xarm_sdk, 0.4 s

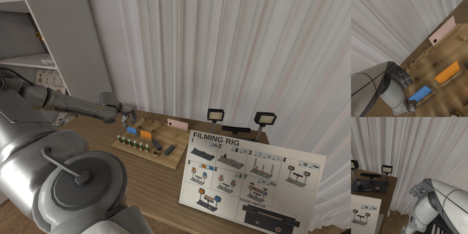R 649 -147 320, -10 28 -95, 98 21 -4, 104, tips 9 -10 133, 25 112 135, 7 113 135, -11 113 131. L 377 752 97, -5 11 -99, -92 -40 0, 42, tips 14 -22 134, 25 -80 135, 7 -80 136, -11 -44 71. Base. Head 46 33. Camera 121 71 587, 58 61 -55, 72 -69 0
right.set_servo_cartesian([648.7, -146.6, 320.2, -177.7, -17.1, 101.7])
right.set_gripper_position(850)
right.move_thumb(8.8, -10.0, 133.1)
right.move_index(24.9, 112.3, 134.9)
right.move_middle(6.5, 112.7, 135.3)
right.move_ring(-11.4, 113.1, 131.3)
left.set_servo_cartesian([377.0, 751.7, 97.4, 179.8, 7.0, -66.5])
left.set_gripper_position(341)
left.move_thumb(13.9, -21.8, 133.8)
left.move_index(25.3, -79.5, 135.2)
left.move_middle(6.7, -79.7, 135.6)
left.move_ring(-10.9, -43.7, 71.2)
base.move(0.0, 0.0, 0.0)
head.move(46.4, 32.8)

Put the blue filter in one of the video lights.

right.set_servo_cartesian([648.5, -146.6, 320.4, -177.7, -17.1, 101.7])
left.set_servo_cartesian([377.8, 751.5, 84.0, 179.9, 6.9, -66.4])
left.set_gripper_position(247)
left.move_thumb(14.9, -27.8, 133.8)
left.move_index(25.3, -72.5, 135.3)
left.move_middle(6.7, -71.5, 134.6)
left.move_ring(-10.9, -43.6, 70.6)
